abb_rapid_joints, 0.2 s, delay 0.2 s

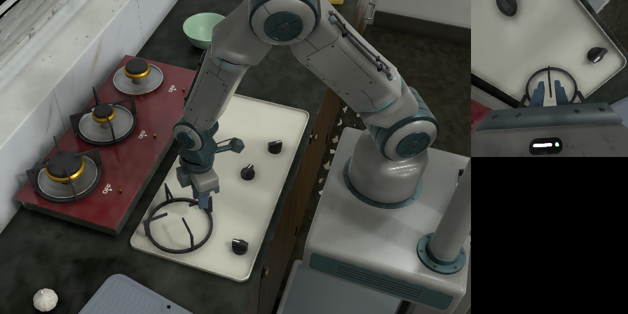R joints -33 36 -17 128 30 20 -55, 430 122 74, 0 0 -100, -72 70 0, 20. Torso joints 596. Camera 100 828 1067, 22 -64 -74, -94 -34 1
MoveAbsJ [-33.5,35.6,-17.5,127.8,29.7,20.3,-54.7], vmax, fine, tool0;
g_MoveTo 20.3;
Set_torso [596.1];

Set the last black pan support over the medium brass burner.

MoveAbsJ [-32.4,36.7,-16.1,127.9,30.3,18.9,-55.4], vmax, fine, tool0;
